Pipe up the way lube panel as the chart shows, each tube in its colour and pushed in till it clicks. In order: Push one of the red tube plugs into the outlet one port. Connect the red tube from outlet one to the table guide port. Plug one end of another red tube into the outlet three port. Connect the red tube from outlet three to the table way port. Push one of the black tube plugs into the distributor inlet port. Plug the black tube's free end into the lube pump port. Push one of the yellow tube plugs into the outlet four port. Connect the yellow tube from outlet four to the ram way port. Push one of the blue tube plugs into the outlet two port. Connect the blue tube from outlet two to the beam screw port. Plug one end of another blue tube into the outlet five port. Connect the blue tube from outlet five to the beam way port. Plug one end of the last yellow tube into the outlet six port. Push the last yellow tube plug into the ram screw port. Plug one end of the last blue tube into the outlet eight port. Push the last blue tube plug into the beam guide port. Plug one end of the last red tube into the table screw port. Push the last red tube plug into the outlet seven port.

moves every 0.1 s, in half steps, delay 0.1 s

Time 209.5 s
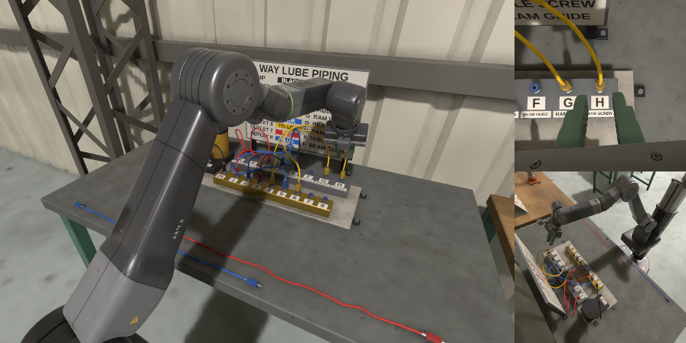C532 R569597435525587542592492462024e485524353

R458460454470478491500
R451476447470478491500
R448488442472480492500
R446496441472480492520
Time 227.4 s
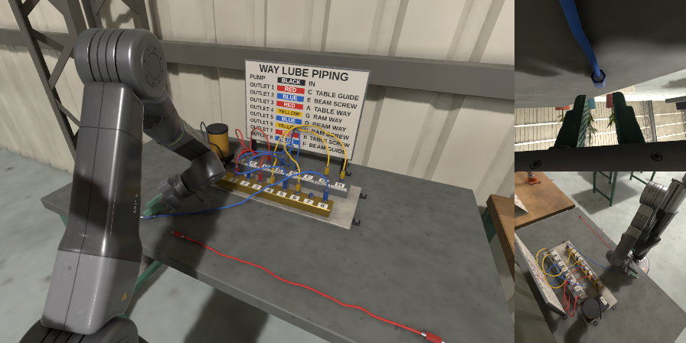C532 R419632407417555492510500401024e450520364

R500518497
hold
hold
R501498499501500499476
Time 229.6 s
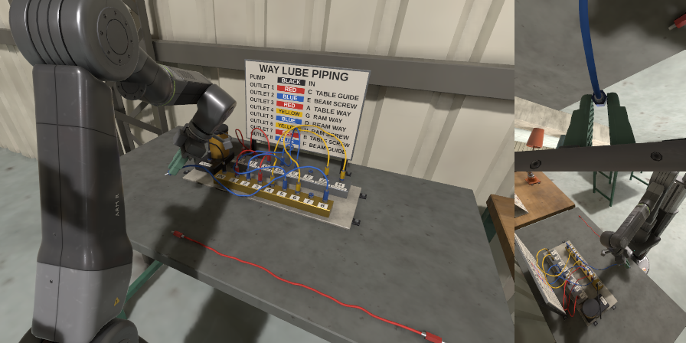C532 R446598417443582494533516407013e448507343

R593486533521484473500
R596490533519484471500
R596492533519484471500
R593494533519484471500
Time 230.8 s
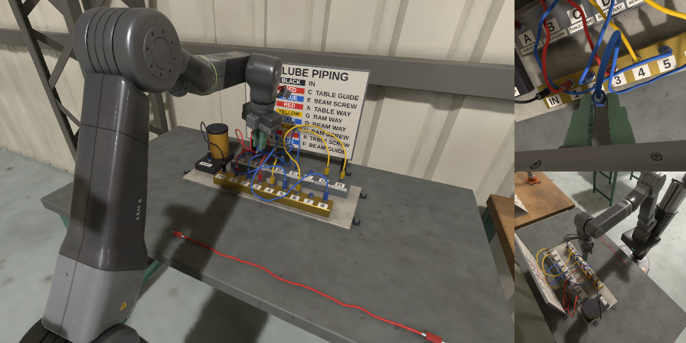C532 R506592438496598521573517434013e459512350

R596494533519484471500
R594496534521484473500
R596500533521484473500
R593514533521484473500
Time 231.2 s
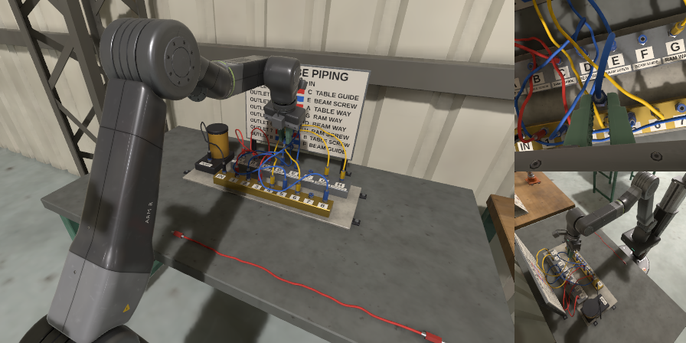C532 R526591446512593535583510446013e464515352

R589530532519486474500
R574554526515490478500
R557574518510492487500
R536582512506496494500
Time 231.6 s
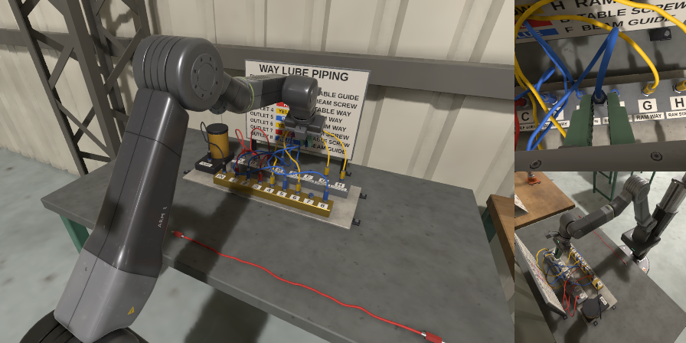C532 R544599452523585547589501454013e472520357

R517580505
R506562500
R504542498
R501522499
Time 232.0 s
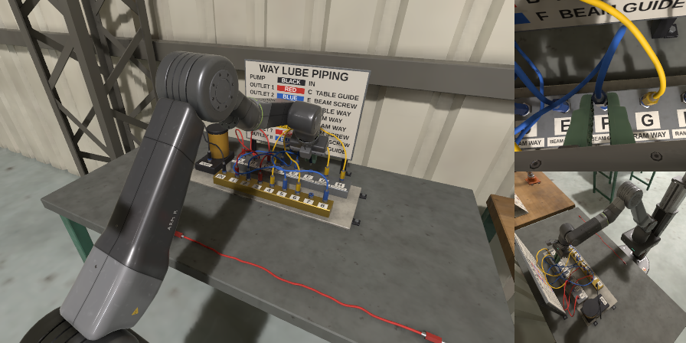C532 R548615454524584549589501455013e477527363

hold
hold
hold
hold
R500502497501500499500
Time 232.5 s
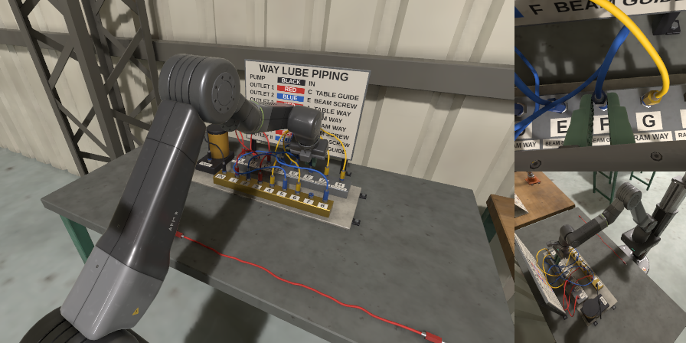C532 R548617454524584549589501455013e477528363

R500506494503500497500
R500508494
R498508496
R500510497
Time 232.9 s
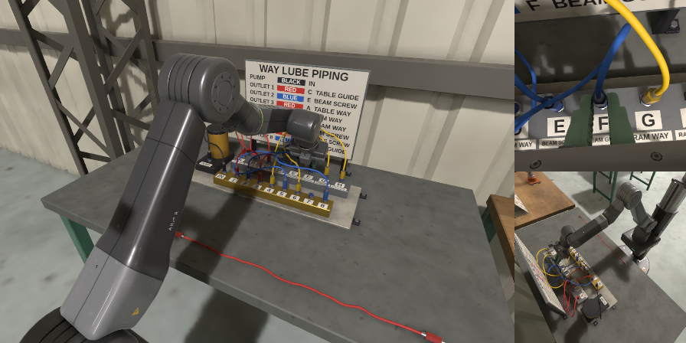C532 R549618453525583550589500455013e477528363

R499510499
R499510499
R499512499
R499514499
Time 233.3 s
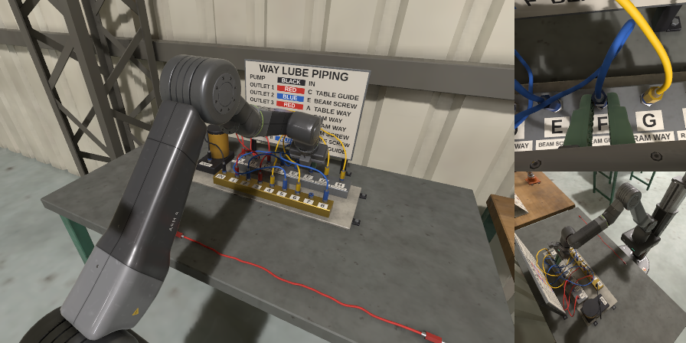C532 R549620453525583550589500455013e478529363

R499516499
R499518499
R499522499
R499526499
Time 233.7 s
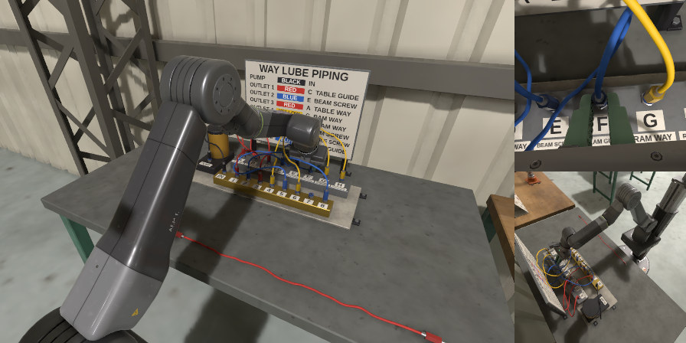C532 R549621453525582551589500455013e478529364

R499528499
R499528499
R499532499
R500500500500500500500
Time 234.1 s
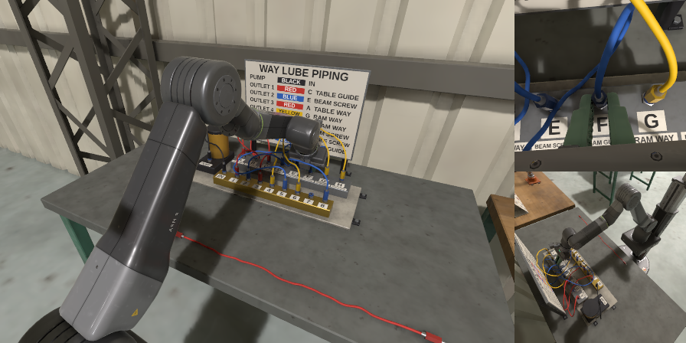C532 R549622453526582552589500455013e478529364

R499500499496500502500
hold
hold
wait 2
R499498499499500501500
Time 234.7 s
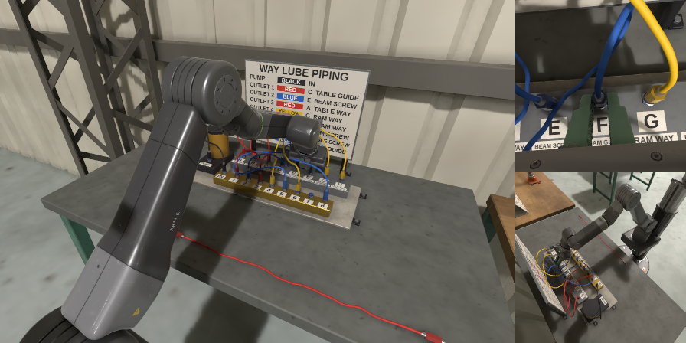C532 R549622453525582551589500455013e478529364

R497496497
R497494497
hold
hold
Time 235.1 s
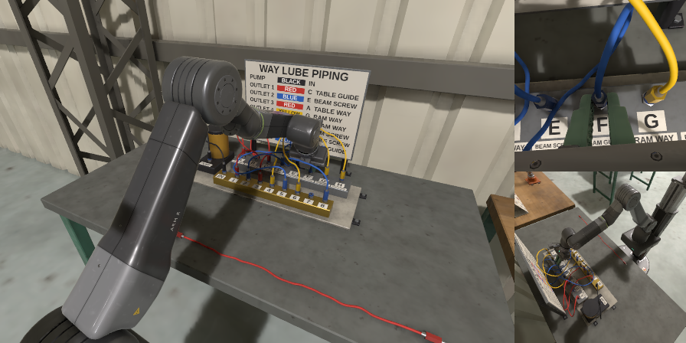C532 R549622453525583550589500455013e478529364

R499498499
hold
hold
hold
R499498499500500500511
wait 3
R497488494
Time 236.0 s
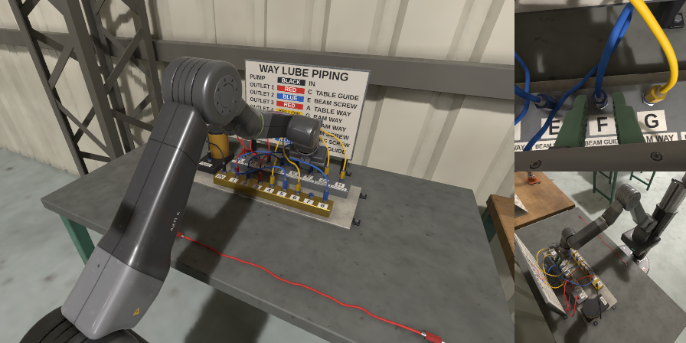C532 R549622453525583550589500455024e478529364

R491462483
R487436476
R488420478499502501500
R491418483497504506500
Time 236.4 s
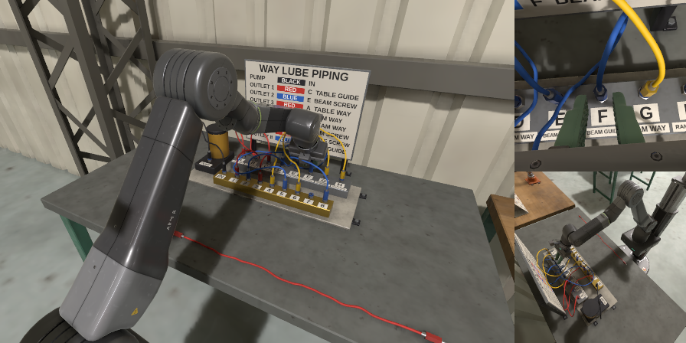C532 R547615450525583550589500455024e476525360

R491418489495510514500
R484426485493516521500
R470436477492520526500
R455450469491520527500
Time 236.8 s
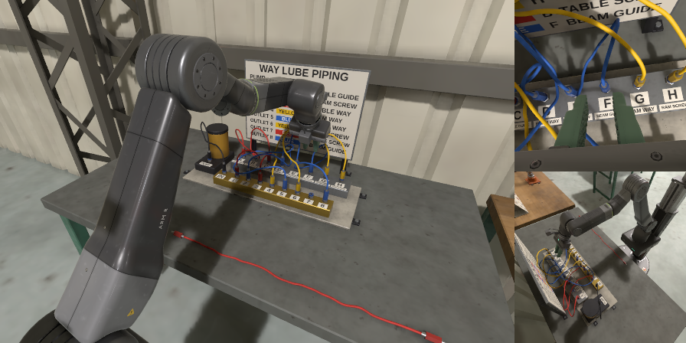C532 R545598447520587546586507449024e473520355

R444466463489520529500
R438480461491522530500
R435490458491522530500
R434496456489522529520
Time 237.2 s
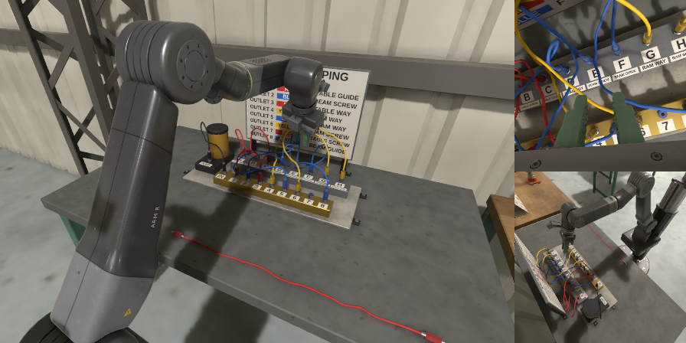C532 R534590440508592537573520435024e469515350

R434502456489520529500
R434504456491520530500
R434506456489522531500
R434508456489522531500
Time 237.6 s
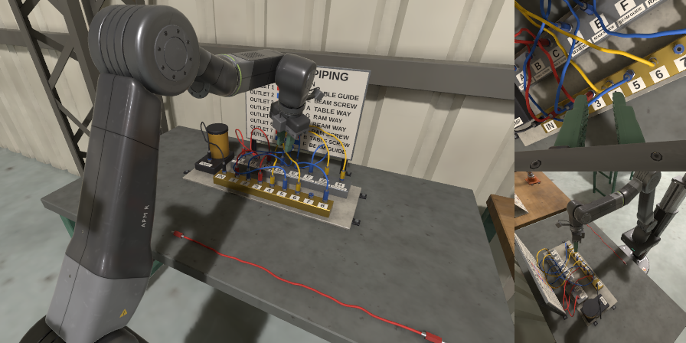C532 R520590431493595530556529422024e465511344

R435510458491520530500
R435510458491520530500
R435510458489522529500
R435512458489522529500
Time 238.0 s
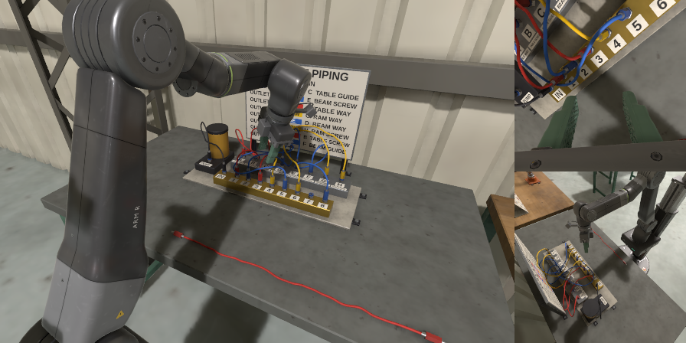C532 R506592422476594526535533413044e462507339

R435514458491520530500
R437516456491520530500
R437516456491522530500
R437516456489522529500
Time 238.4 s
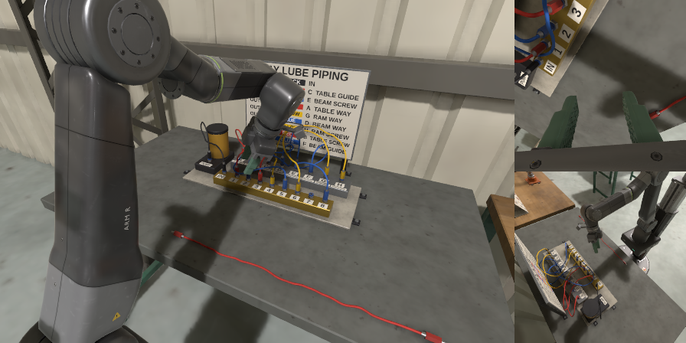C532 R490596411458588525510532406044e459504332

R437516456489520529500
R437516456491520530500
R437516456491522530500
R438518458489522529500
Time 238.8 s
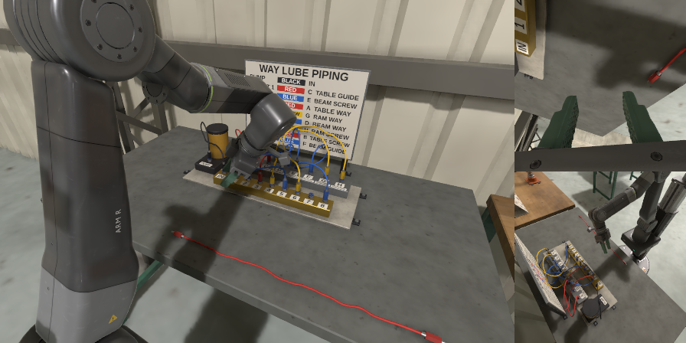C532 R476600402444579527488524404044e456502327

R437520459489520529500
R440524459492520528500
R441530460492522528500
R444536460489522529500
